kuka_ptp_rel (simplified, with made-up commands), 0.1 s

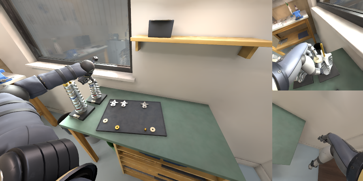R joints -13 121 20 111 99 -52 36, 515 -359 279, 0 0 -100, 100 0 0, 96, tips 15 -12 123, 21 106 124, 4 106 125, -13 107 122, -28 104 102. L joints 130 86 -128 93 -130 89 -62, 473 663 186, 35 11 -93, 26 -97 -1, 22, tips 17 -21 107, 18 -71 108, 6 -45 63, -10 -43 57, -22 -42 51. Torso joints 652. Base. Head 30 36. Camera 126 44 559, 69 41 -59, 51 -86 0

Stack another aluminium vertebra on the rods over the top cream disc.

L: GRIP(25.8)
L: SET_ring({ring_x 0.0, ring_y -0.6, ring_z 3.5})
L: SET_little({little_x 0.9, little_y 0.3, little_z 3.2})
